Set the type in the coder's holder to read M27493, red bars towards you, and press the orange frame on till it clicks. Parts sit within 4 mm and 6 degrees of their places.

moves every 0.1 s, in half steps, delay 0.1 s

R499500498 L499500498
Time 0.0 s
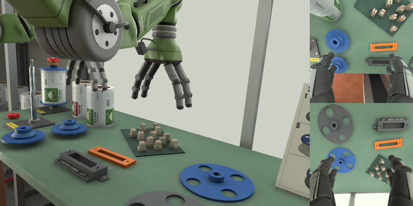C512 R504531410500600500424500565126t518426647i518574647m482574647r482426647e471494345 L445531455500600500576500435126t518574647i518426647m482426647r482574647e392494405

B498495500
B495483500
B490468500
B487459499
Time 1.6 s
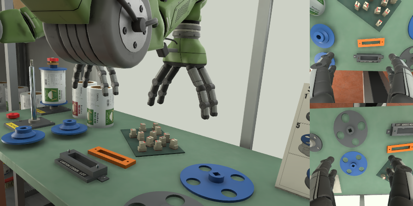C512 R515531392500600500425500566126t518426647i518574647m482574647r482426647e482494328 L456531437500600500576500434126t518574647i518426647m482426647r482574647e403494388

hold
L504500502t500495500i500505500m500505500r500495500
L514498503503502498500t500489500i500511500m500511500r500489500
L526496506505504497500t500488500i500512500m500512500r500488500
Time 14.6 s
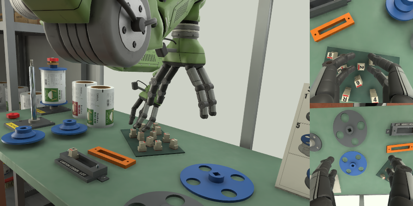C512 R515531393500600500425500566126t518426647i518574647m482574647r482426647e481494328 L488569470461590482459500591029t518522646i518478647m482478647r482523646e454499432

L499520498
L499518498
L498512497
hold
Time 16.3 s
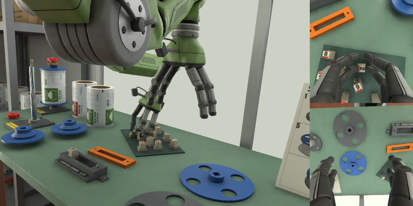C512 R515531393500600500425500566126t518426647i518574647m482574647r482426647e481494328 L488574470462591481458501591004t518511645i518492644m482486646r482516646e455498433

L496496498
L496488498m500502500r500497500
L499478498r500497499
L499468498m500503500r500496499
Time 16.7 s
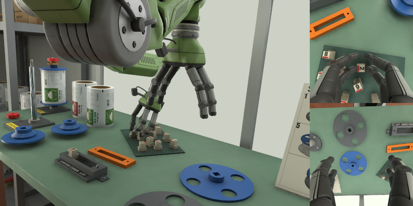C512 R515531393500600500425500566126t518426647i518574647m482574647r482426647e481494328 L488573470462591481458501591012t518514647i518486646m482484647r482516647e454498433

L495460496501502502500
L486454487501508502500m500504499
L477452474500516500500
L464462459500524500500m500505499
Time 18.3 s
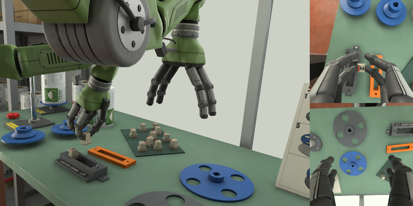C512 R515531392500600500425500566126t518426647i518574647m482574647r482426647e482494328 L449561425466591525558499581012t518514647i518486646m482485647r482515647e396507389

L490510485498508501500m500506498
L497504495
Le497472499
Lm500507498r500493498e497472499
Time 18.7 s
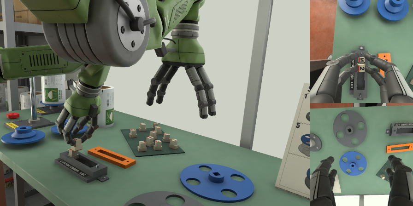C512 R515531393500600500425500566126t518426647i518574647m482574647r482426647e482494328 L445563421468591528565500576012t518514647i518486646m482485646r482515647e390508388

Le497476499
hold
Lr500492498
hold
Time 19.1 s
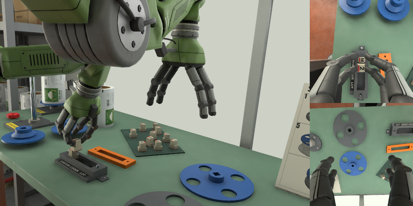C512 R515531393500600500425500566126t518426647i518574647m482574647r482426647e482494328 L445563421468591527565500576012t518514647i518486646m482485647r482515647e390507388

L500500500502502499500
L499506503m500508497r500492497
L498518501502502499500
L500526500
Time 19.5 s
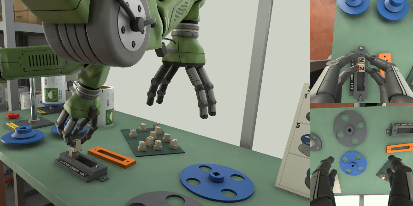C512 R515531393500600500425500566126t518426647i518574647m482574647r482426647e482494328 L445565421468590528566499575012t518514647i518486646m482485647r482515647e390507388

L501524497m500509497
L499518498
L500514500
L498512501r500492496
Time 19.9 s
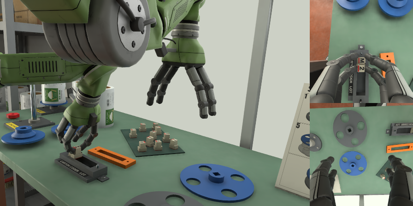C512 R515531393500600500425500566126t518426647i518574647m482574647r482426647e482494328 L445569421468590529566499575012t518514647i518486646m482485647r482515647e390510388

L497510499m500509497
L497508499
L500506500m500510497
L500506500
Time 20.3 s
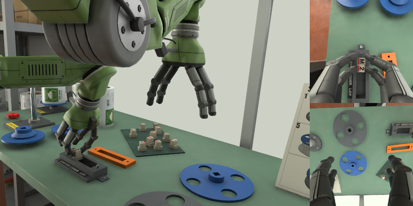C512 R515531393500600500425500566126t518426647i518574647m482574647r482426647e482494328 L445572421469590529566499575012t518514647i518486646m482485647r482515646e389511388

hold
hold
L499500498t500501500i500499500m500509497r500492497
Lt500507500i500493500m500502498r500498498
Lt500508500i500492500m500499498r500501498
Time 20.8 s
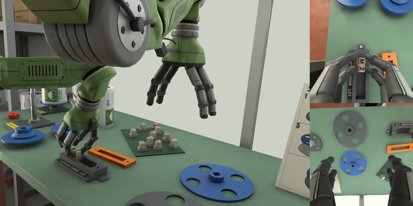C512 R515531393500600500425500566126t518426647i518574647m482574647r482426647e482494328 L445572421469590529566499575013t518514647i518486646m482485647r482515646e389511388

Lm500498498r500502498
Lm500497499r500503499
Lm500496500r500504500
Lm500495501r500504501
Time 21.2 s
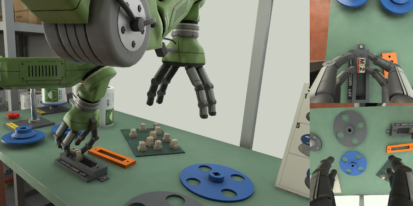C512 R515531393500600500425500566126t518426647i518574647m482574647r482426647e482494328 L445572421469590529566499575028t518522647i518478646m482483645r482517645e389511388

L500498500r500504502
L500496500m500497501
L499492498m500498501
L499486498
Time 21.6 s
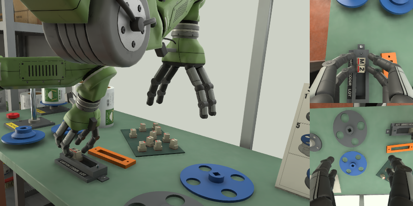C512 R515531393500600500425500566126t518426647i518574647m482574647r482426647e482494328 L445572421469590529566499575029t518522647i518478646m482479646r482522646e389511388

L508474504500506500500
L521460512500514500500
L545454523500530500500
L572454538500546500500
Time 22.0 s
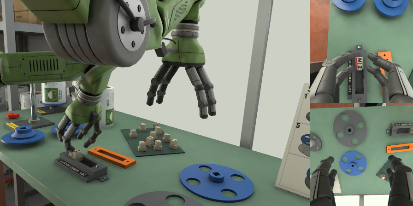C512 R515531393500600500425500566126t518426647i518574647m482574647r482426647e482494328 L447567423470591530570499572029t518522647i518478646m482477646r482523647e390509388

L596464548500558500500
L608478554500566500500
L615490557502572499500
L616496556502574499500
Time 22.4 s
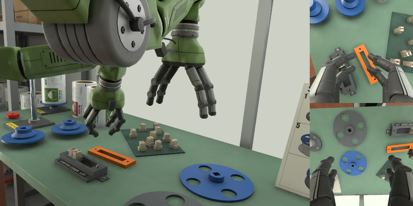C512 R515531393500600500425500566126t518426647i518574647m482574647r482426647e482494328 L466559432484591539592500539029t518522647i518478646m482477646r482523647e402509391

L616502556502574499500
L616508556501574497500
L617514553501574497500
L617518553501574497500
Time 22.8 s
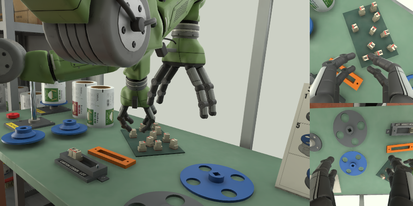C512 R515531393500600500425500566126t518426647i518574647m482574647r482426647e482494328 L492560445505591542599501487029t518522647i518478646m482477647r482523647e416511395

L607520550501570497500
L596522543501562497500
L573522532501548497500
L547520519499532496500
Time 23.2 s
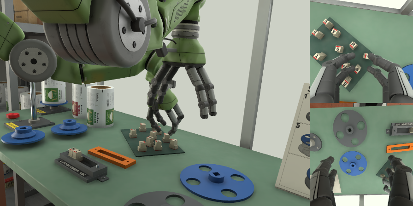C512 R515531393500600500425500566126t518426647i518574647m482574647r482426647e482494328 L516564455524591534581501441029t518522647i518478646m482477647r482523647e430510402

L523516509498518497500
hold
hold
hold
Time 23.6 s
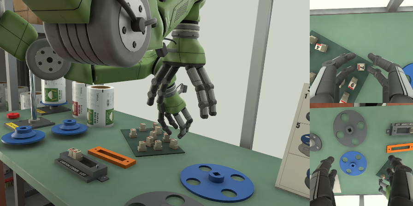C512 R515531393500600500425500566126t518426647i518574647m482574647r482426647e481494328 L523567458530591529570500429029t518522647i518478646m482477647r482523647e434509405

hold
L499508498
L499516498502500499500
L497520499
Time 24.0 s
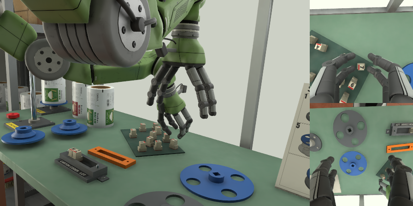C512 R515531393500600500425500566126t518426647i518574647m482574647r482426647e482494328 L522568458530591529571499429029t518522647i518478646m482477647r482523647e434510405

L497520499
L499516498
L499512498
L499506498
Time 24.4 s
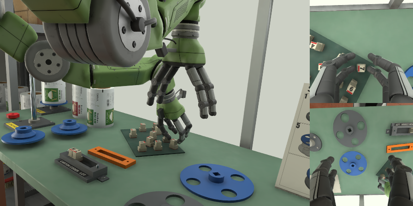C512 R515531393500600500425500566126t518426647i518574647m482574647r482426647e482494328 L522572458531590530570499429029t518522647i518478646m482477647r482523647e434511405

hold
hold
hold
Lt500495500i500505500m500505500r500495500
hold
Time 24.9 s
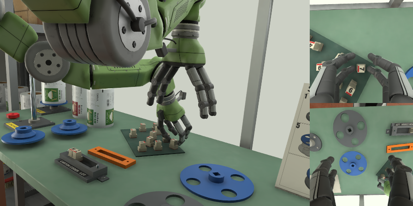C512 R515531393500600500425500566126t518426647i518574647m482574647r482426647e482494328 L522573458531590530570499429027t518521647i518479646m482478647r482522647e434511405

Lt500495500i500505500m500505500r500495500
Lt500495500i500505500m500505500r500495500
Lt500497499i500504499m500504499r500496499
Lt500494498i500509497m500509497r500491497
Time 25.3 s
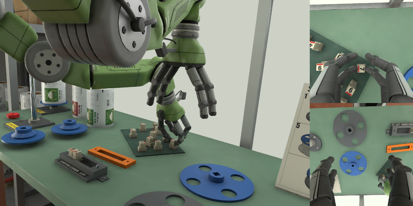C512 R515531393500600500425500566126t518426647i518574647m482574647r482426647e482494328 L522573458531590530570499429014t518515646i518485646m482484647r482516647e434511405

Lt500492497i500512495m500513495r500487495
Lr500487495
hold
Lt500506503i500492504m500501501r500499501
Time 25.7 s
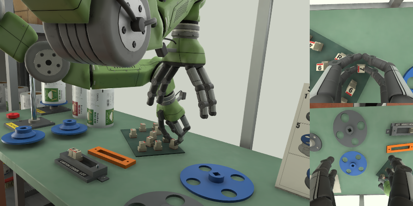C512 R515531393500600500425500566126t518426647i518574647m482574647r482426647e482494328 L522573458531590530570499429000t518508644i518494642m482485646r482515646e434511405

L497492499
L497484499t500505502
L499474498
L500464500
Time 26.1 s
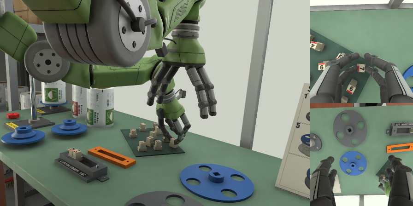C512 R515531393500600500425500566126t518426647i518574647m482574647r482426647e482494328 L522571458531590530570500429011t518514647i518487646m482484647r482516647e434511405

L492454496500494500500m500503499r500497499
L478448489500486500500i500499500
L457452476501472502500m500504499
L432460464501456502500r500496498
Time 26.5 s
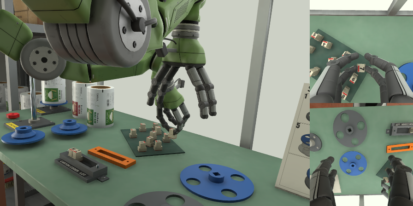C512 R515531393500600500425500566126t518426647i518574647m482574647r482426647e482494328 L519562457529590532575499434012t518514647i518486646m482484647r482516647e432509404

L408472452498442501500m500504498
L395482443498432501500
L390492440498426501500m500504498
L388498439499424503500m500505498
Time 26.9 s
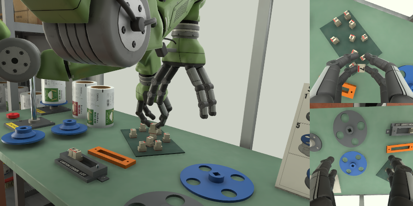C512 R515531392500600500425500566126t518426647i518574647m482574647r482426647e482494328 L500556446513590541596499471013t518514647i518486646m482485647r482515647e421510397

L386504437499424503500r500495499
L386506437499424503500
L385510436499424503500
L387514435499426503500
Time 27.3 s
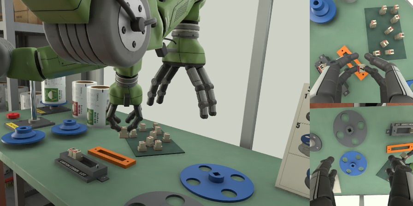C512 R515531393500600500425500566126t518426647i518574647m482574647r482426647e482494328 L476557433490591541597499525013t518514647i518486646m482485647r482516647e408510392

L394518437499430503500m500505499r500494498
L404522445498436501500
L423522456498448501500m500506499
L450522469499464503500m500506498
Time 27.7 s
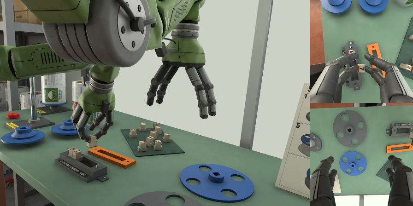C512 R515531393500600500425500566126t518426647i518574647m482574647r482426647e482494328 L454561421473591531574499567013t518514647i518486646m482485647r482515647e396508390

L471516483499480503500r500494498
L487508492m500506498
Lr500493497
Lm500506498
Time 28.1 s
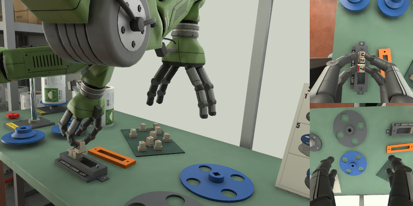C512 R515531393500600500425500566126t518426647i518574647m482574647r482426647e482494328 L449563418468591528565500576013t518514647i518486646m482485647r482515647e392508390

hold
Lm500507497
L500500500
L499502503500498500500
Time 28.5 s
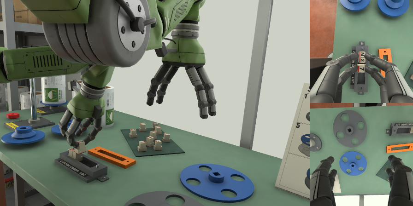C512 R515531393500600500425500566126t518426647i518574647m482574647r482426647e482494328 L449563418468591527565500576013t518514647i518486646m482485647r482515647e392508390

L499508503
L500520500500498500500r500492497
L499526498
L500524500m500508497
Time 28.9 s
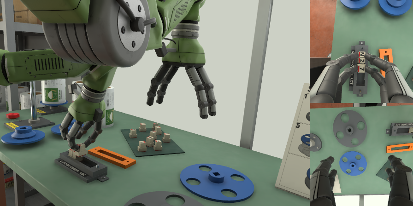C512 R515531393500600500425500566126t518426647i518574647m482574647r482426647e482494328 L449566418467591527564500577013t518514647i518486646m482485647r482515646e393509390

L498518501
L497514499
L496512501r500492498
L496510501
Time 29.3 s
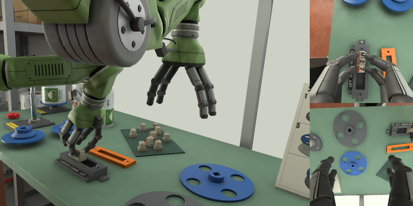C512 R515531393500600500425500566126t518426647i518574647m482574647r482426647e482494328 L448570418467591527564500577013t518514647i518486646m482485647r482515646e393512390

L498508501
L498506501
L497506499m500509497
Lr500491497
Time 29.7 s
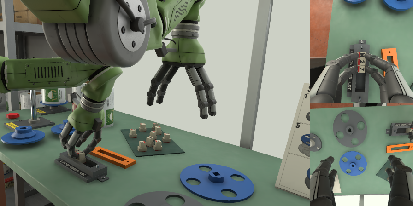C512 R515531393500600500425500566126t518426647i518574647m482574647r482426647e482494328 L448572419468591527564500577013t518514647i518486646m482485647r482515647e393513389

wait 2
Lt500505500i500495500m500504498r500496497
Lt500508500i500492500m500499498r500501497
Lm500498498r500503498
L500500500m500497499r500503499
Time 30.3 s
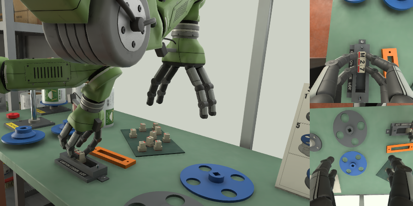C512 R515531393500600500425500566126t518426647i518574647m482574647r482426647e482494328 L448572419468591527564500577021t518519647i518482646m482485646r482516646e392513389

Lm500496500r500504500
Lm500495501r500504501
L499498498m500496502r500504502
L499496498
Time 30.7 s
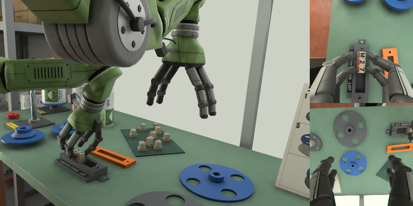C512 R515531393500600500425500566126t518426647i518574647m482574647r482426647e482494328 L448572419468591527564500577028t518522647i518478646m482480645r482520645e393513389

L499494498
L500488500
L503478505
L510464515500502500500
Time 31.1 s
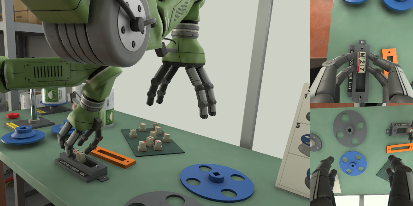C512 R515531393500600500425500566126t518426647i518574647m482574647r482426647e482494328 L448571419468591527564500577028t518522647i518478646m482478647r482522647e392512389

L524454532501504502500
L542452554501508502500
L558460574500510500500
L567474587500512500500
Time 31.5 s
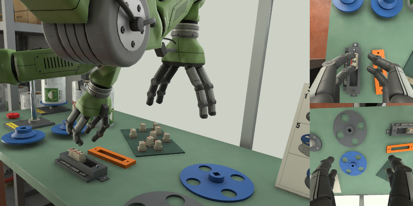C512 R515531392500600500425500566126t518426647i518574647m482574647r482426647e482494328 L453562426468591528566500575028t518522647i518478646m482478647r482522647e399509390

L573484595500514500500
L574492597502514499500
L574496597502514499500
L574500597502514499500
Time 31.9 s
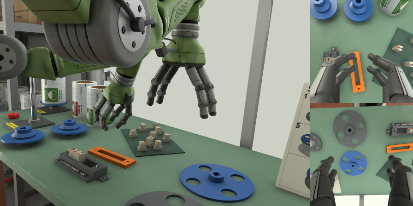C512 R515531393500600500425500566126t518426647i518574647m482574647r482426647e482494328 L468559445470591530573501569029t518522647i518478646m482478647r482522647e417509396

L574506597502514496500
L576512596502514496500
L576516596501514497500
L576518596502514499500
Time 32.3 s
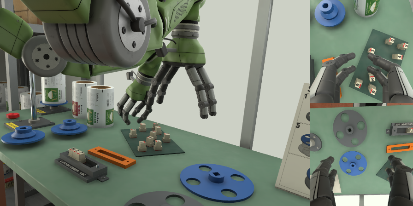C512 R515531393500600500425500566126t518426647i518574647m482574647r482426647e482494328 L484560466473591533579501562029t518522647i518478646m482478647r482522647e434507408

L574520593502514496500
L567520583502512496500
L553522566502510496500
L535522544502508496500
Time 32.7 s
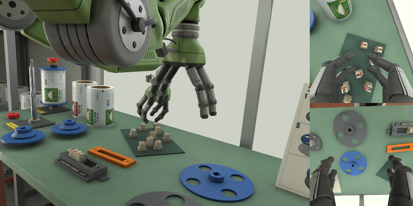C512 R515531393500600500425500566126t518426647i518574647m482574647r482426647e481494328 L500564486476591535584502554029t518522647i518478646m482478647r482523647e451500422

L519518524
L507508507
L502502499
hold
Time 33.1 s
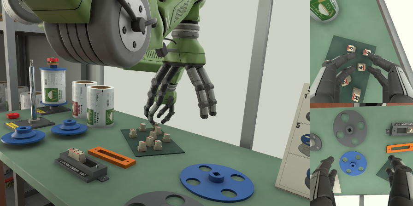C512 R515531393500600500425500566126t518426647i518574647m482574647r482426647e481494328 L505568493478591536586500552029t518522647i518478646m482478647r482522647e457496427

hold
L501508497
L501516497
L499520498
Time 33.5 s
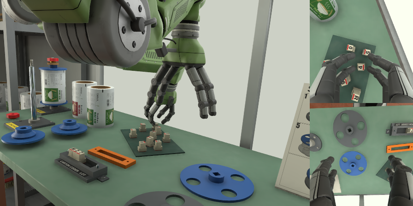C512 R515531393500600500425500566126t518426647i518574647m482574647r482426647e481494328 L505568493478591536586500551029t518522647i518478646m482478647r482522647e457496427

L499520498
L498516497
L498512497
hold
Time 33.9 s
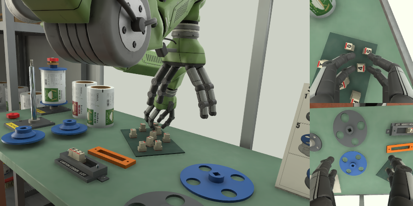C512 R515531393500600500425500566126t518426647i518574647m482574647r482426647e481494328 L505573493478591536586500551029t518522647i518478646m482478647r482522647e458496427

hold
hold
hold
Lt500495500i500505500m500505500r500495500
hold
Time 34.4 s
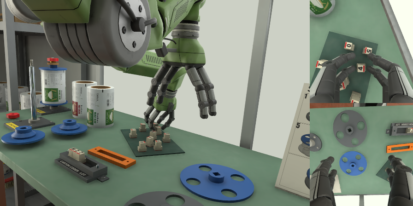C512 R515531393500600500425500566126t518426647i518574647m482574647r482426647e481494328 L505574493478591536586500551028t518522647i518478646m482478647r482522647e458496427

Lt500495500i500505500m500506500r500495500
Lt500496500i500505500m500505500r500495500
Lt500497499i500504499m500505498r500495499
Lt500498500i500502500m500502500r500498500
